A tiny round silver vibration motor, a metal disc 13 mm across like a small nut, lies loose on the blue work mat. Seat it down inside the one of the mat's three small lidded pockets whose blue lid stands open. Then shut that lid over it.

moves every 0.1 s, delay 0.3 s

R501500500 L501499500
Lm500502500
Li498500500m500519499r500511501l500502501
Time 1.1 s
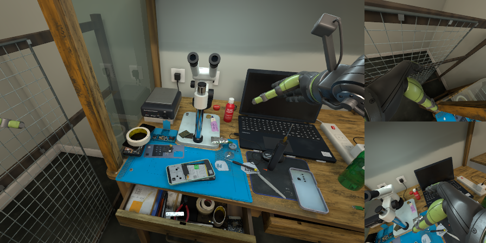C538 R553557350447564556573501568096t515488623i521606624m504606625r487607622l472604602e613569270 L396563322539567563592475470096t515512623i521394624m504394625r487393622l472396602e368545218

Li496500500m500544485r500542494l502524507
Li495500500m501555462r502564467l506554496
Lm502542456r503552448l507562468
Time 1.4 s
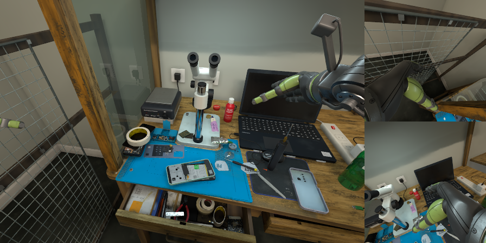C538 R553557350447564556573501568096t515488623i521606624m504606625r487607622l472604602e613569270 L396563322539567563592474470096t515512623i521394624m504395625r487393622l472396602e368545219

Li498500500m502519468r502525456l504538454
Lm501504487l502512462
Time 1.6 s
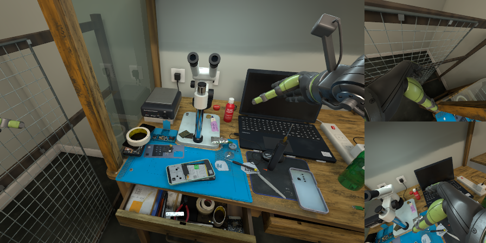C538 R553557350447564556573501568096t515488623i521606624m504606625r487607622l472604602e613569270 L396563322539567563592474470086t515512623i518395624m504427618r487422620l473410608e368545219

Lm501501494r500500495l500500484
Lt500499500i500501500m500500495r500499495l501500494
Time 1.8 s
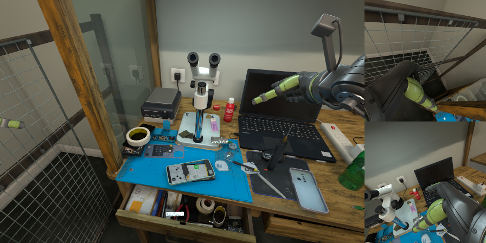C538 R553557350447564556573501568096t515488623i521606624m504606625r487607622l472604602e613569270 L396563322539567563592474470072t515512623i516396624m505455586r490460581l478458587e368545219

L503498500500502501500t500489501i500511501
L506496501500506503500t500486501i500512501
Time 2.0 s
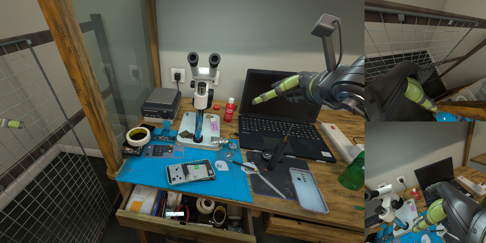C538 R553557350447564556573501568096t515488623i521606624m504606625r487607622l472604602e613569270 L396563322539567563592474470072t515512623i516395624m506456579r490461571l478461563e368545219

L509493502499510505500t500486499i499515495
L511492502499512506500t500489493i500514488
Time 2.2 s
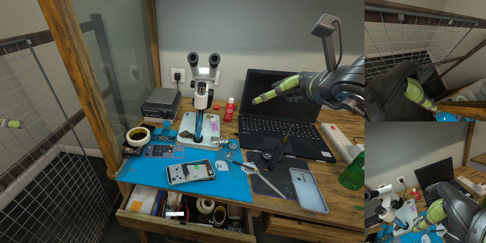C538 R553557350447564556573501568096t515488623i521606624m504606625r487607622l472604602e613569270 L396563322539567563592475469070t515511623i516396624m506456575r490460568l479461560e368545219

L513492502498514507500t500487485i500514483
L513491503497516508500t500489485i501511488
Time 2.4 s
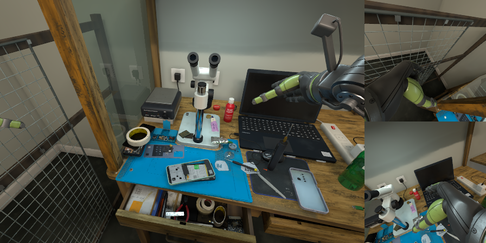C538 R553557350447564556573501568096t515488623i521606624m504606625r487607622l472604602e613569270 L398562323541568560591477464054t515501624i516406625m506456574r490460567l479461559e368545219

L513491503497516508500t501489489i501510494
L513492502497516508500t501488495i501510499
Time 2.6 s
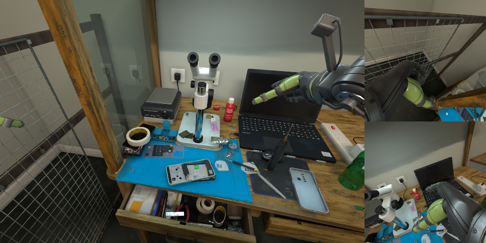C538 R553557350447564556573501568096t515488623i521606624m504606625r487607622l472604602e613569270 L400560323543571555588481456041t515493620i515417617m506456574r490460567l479461559e367545220

L513492502497517508500t501492498i501506500
L513492501497517507500t501497499i501505500
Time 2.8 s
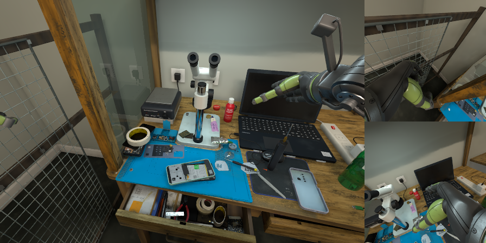C538 R553557350447564556573501568096t515488623i521606624m504606625r487607622l472604602e613569270 L403559323545575548583485446030t516485610i516424608m506456574r490460567l479461559e367545223

L514493500498517507500
L515493499499517507500
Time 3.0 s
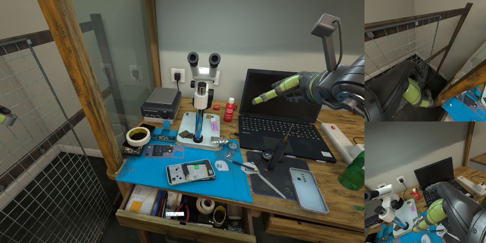C538 R553557350447564556573501568096t515488623i521606624m504606625r487607622l472604602e613569270 L405557323546579541577488437020t516478607i517430608m506456574r490460567l479461559e366546226

L516493499499517507500t500497500
L516494498499517507500
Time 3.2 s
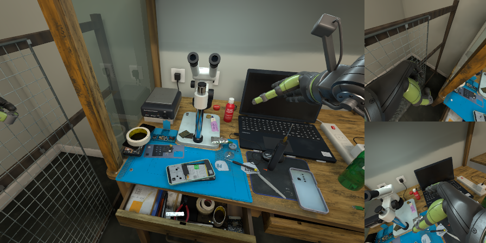C538 R553557350447564556573501568096t515488623i521606624m504606625r487607622l472604602e613569270 L408556323547582533568490428017t517476606i517433608m506456574r490460567l479461559e365546229

L516495497500517506500t500496500
L517495497500517506500t500500499i500502499
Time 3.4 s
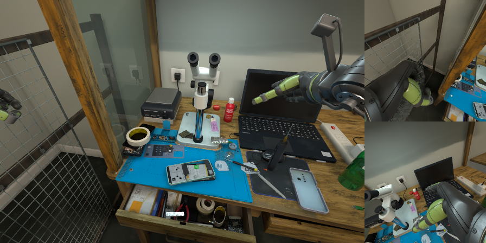C538 R553557350447564556573501568096t515488623i521606624m504606625r487607622l472604602e613569270 L411555323546585527559493419017t517477606i518434608m506456574r490460567l479461559e365547232

L517495496501517507500t501496498i501506497m500500498r500500498l500499499
L517496496501518507500t500499499i500502499m501500500r500500499l500499500
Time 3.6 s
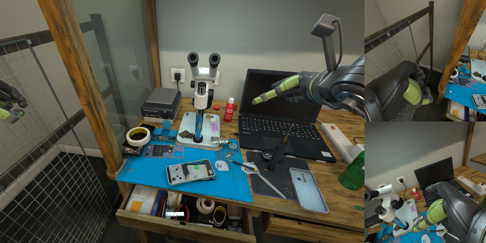C538 R553557350447564556573501568096t515488623i521606624m504606625r487607622l472604602e613569270 L414554322545587520548495413014t517474606i518434608m506456574r490460567l479461559e364548236

L517497495502518507500t500495499i500504499m500500498r500499498l500500499
L517497495502517507500t500501502i499496502m500500501r500500501l500500501
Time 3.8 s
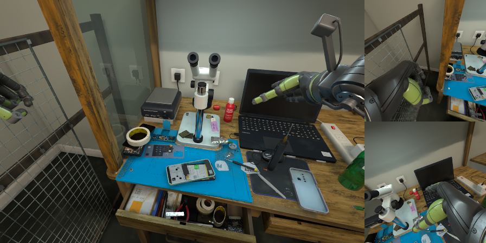C538 R553557350447564556573501568096t515488623i521606624m504606625r487607622l472604602e613569270 L418553321543589515537498407013t517474606i518435607m506456574r490460567l479461559e364549240

L517498495503516507500t500501501r500500501
L517499495503517507500t500502501m500500502
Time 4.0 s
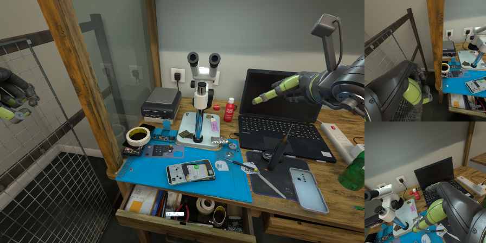C538 R553557350447564556573501568096t515488623i521606624m504606625r487607622l472604602e613569270 L421553320540591510524500403010t517471605i518437606m507457573r490460565l479460559e364550243

L516500495504517507500i500499500
L516501496504516508500
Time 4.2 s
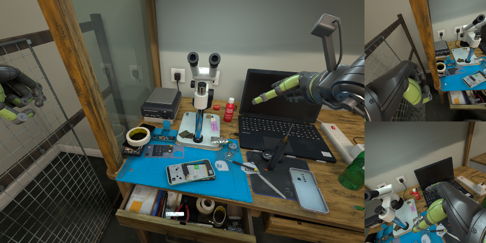C538 R553557350447564556573501568096t515488623i521606624m504606625r487607622l472604602e613569270 L424552319536593507512503401009t517471606i518436607m506457573r490460566l479461559e364552247

L516502496505516508500
L516503497505516508500
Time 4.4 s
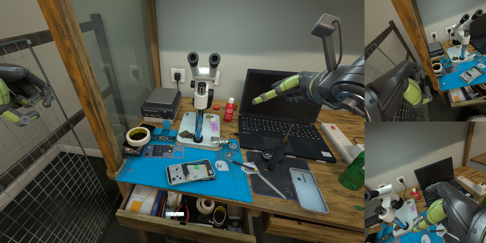C538 R553557350447564556573501568096t515488623i521606624m504606625r487607622l472604602e613569270 L428553318532595505499506400012t517472606i517434608m506457574r490460566l478461559e364553251

L516505498505515509500
L516507500506515510500
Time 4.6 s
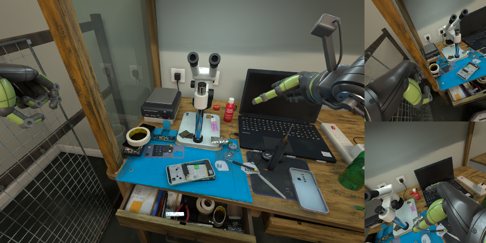C538 R553557350447564556573501568096t515488623i521606624m504606625r487607622l472604602e613569270 L431553317527596505487509401012t517472606i517434608m506457574r490460566l478461559e364555255

L516509502506515510500
L516511503506514510500e507507518
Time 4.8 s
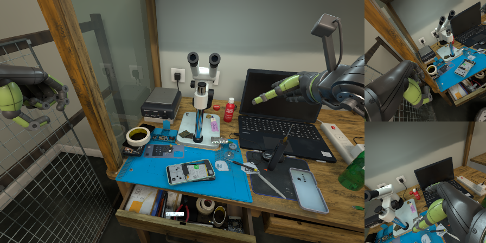C538 R553557350447564556573501568096t515488623i521606624m504606625r487607622l472604602e613569270 L434554316521598506474511404012t517472606i517434608m506457574r490460566l478461559e365556258

L517515505506514510500e506506518
L517518509506513511500e507507520
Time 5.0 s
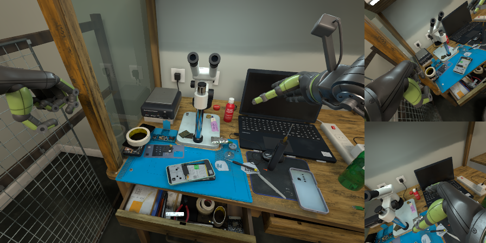C538 R553557350447564556573501568096t515488623i521606624m504606625r487607622l472604602e613569270 L437556317515599508463513408012t517472606i517434608m506457574r490460566l478461559e366558264

L517525513506512512500e509511521
L518532517507511513500
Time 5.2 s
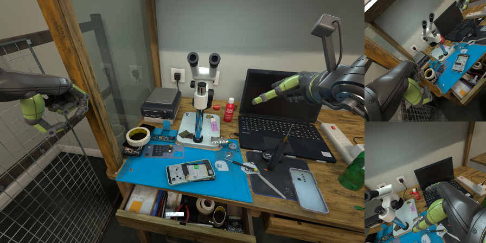C538 R553557350447564556573501568096t515488623i521606624m504606625r487607622l472604602e613569269 L440559318508599511453514413012t517472606i517434608m506457574r490460566l478461559e367560268

L517540520506509513500
L515544522505505511500
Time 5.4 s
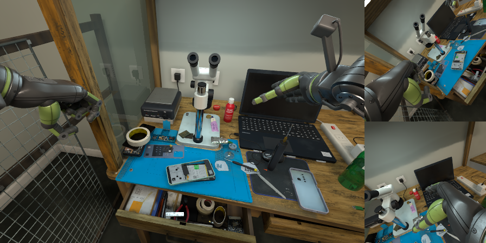C538 R553557350447564556573501568096t515488623i521606624m504606625r487607622l472604602e613569269 L443564321501599515443513419012t517472606i517434608m506457574r490460566l478461559e369562272

L511547521503502509500
L508549519502500508500
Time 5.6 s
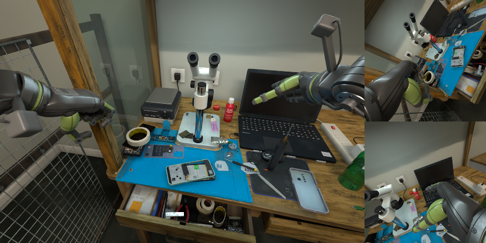C538 R553557350447564556573501568096t515488623i521606624m504606625r487607622l472604602e613569269 L446571325493598520436511424012t517472606i517434608m506457574r490460566l478461559e371565277

L505550516501498507500
L504551514500496506500
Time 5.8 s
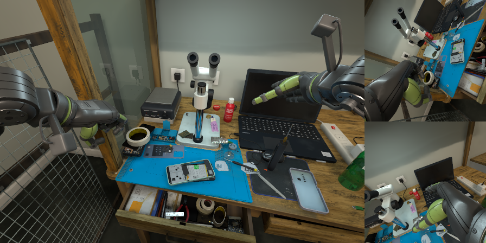C538 R553557350447564556573501568096t515488623i521606624m504606625r487607622l472604602e613569269 L449581330486596523433508427012t517472606i517434608m506457574r490460566l478461559e373569281

L502552512500494504500
L500552510500492503500
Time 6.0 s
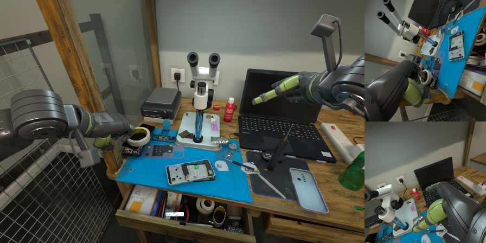C538 R553557350447564556573501568096t515488623i521606624m504606625r487607622l472604602e613569269 L450592334480595524432504427012t517472606i517434608m506457574r490460566l478461559e375573283

L498548507500492502500
L498542505500492501500
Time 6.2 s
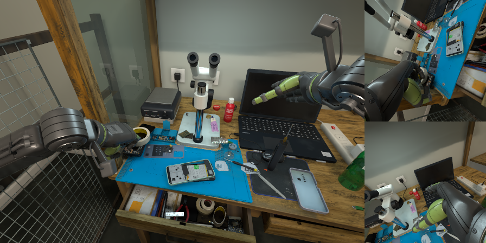C538 R553557350447564556573501568096t515488623i521606624m504606625r487607622l472604602e613569269 L451603337476594523435501424012t517472606i517434608m506457574r490460566l478461559e377578284

L498533503500493500500
L499524501500494500500
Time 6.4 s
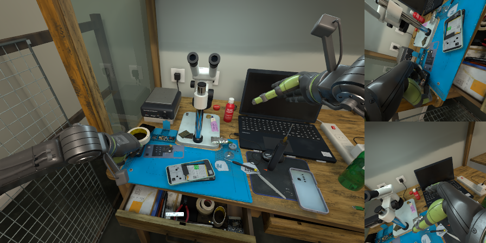C538 R553557350447564556573501568096t515488623i521606624m504606625r487607622l472604602e613569269 L451615339473594521439500421012t517472606i517434608m506457574r490460566l478461559e378583284

L499513500
L499505500501499500500
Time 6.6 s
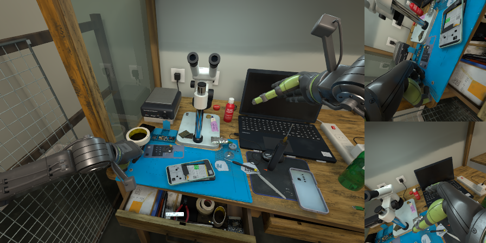C538 R553557350447564556573501568096t515488623i521606624m504606625r487607622l472604602e613569269 L450623340471594519444499417012t517472606i517434608m506457574r490460566l478461559e380587283

hold
hold
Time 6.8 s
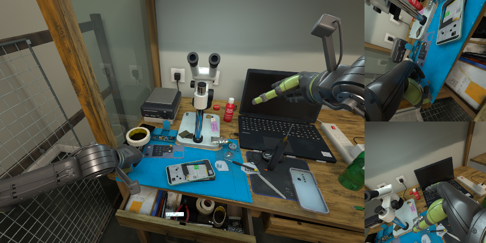C538 R553557350447564556573501568096t515488623i521606624m504606625r487607622l472604602e613569269 L450628340470594518447499415012t517472606i517434608m506457574r490460566l478461559e380589282

hold
hold
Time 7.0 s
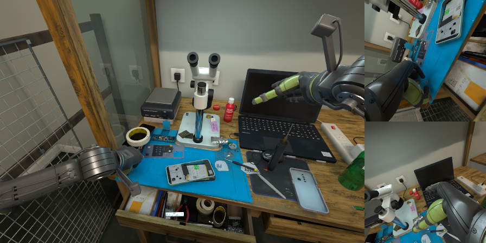C538 R553557350447564556573501568096t515488623i521606624m504606625r487607622l472604602e613569269 L450629340471594518447500415012t517472606i517434608m506457574r490460566l478461559e380590282

hold
L500497499
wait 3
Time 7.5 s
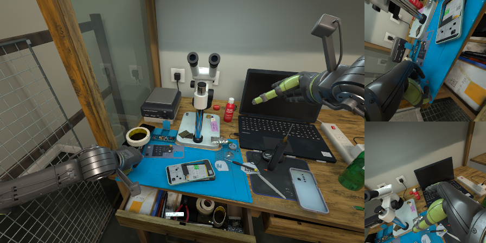C538 R553557350447564556573501568096t515488623i521606624m504606625r487607622l472604602e613569269 L450629340470594518447500415012t517472606i517434608m506457574r490460566l478461559e380590282

L500500500
L499501501500500499500
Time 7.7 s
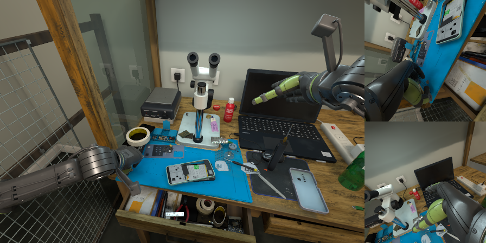C538 R553557350447564556573501568096t515488623i521606624m504606625r487607622l472604602e613569269 L450628340470594518447500415012t517472606i517434608m506457574r490460566l478461559e380590282

L499503502
L498503502
L498503502
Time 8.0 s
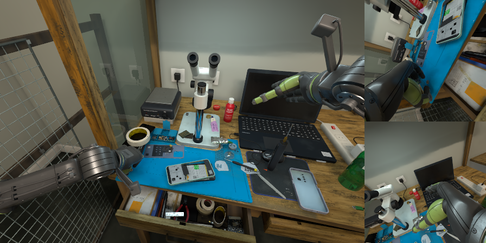C538 R553557350447564556573501568096t515488623i521606624m504606625r487607622l472604602e613569269 L449628340471594518447500415012t517472606i517434608m506457574r490460566l478461559e380590282

L498503502
L498503502
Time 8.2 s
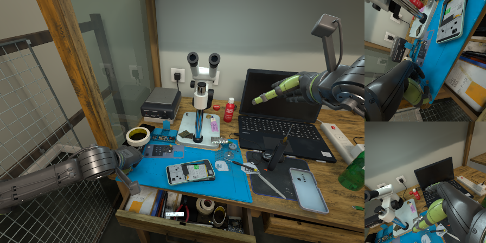C538 R553557350447564556573501568096t515488623i521606624m504606625r487607622l472604602e613569269 L449629341471594518447500415012t517472606i517434608m506457574r490460566l478461559e380590282

L498503503
L498503503
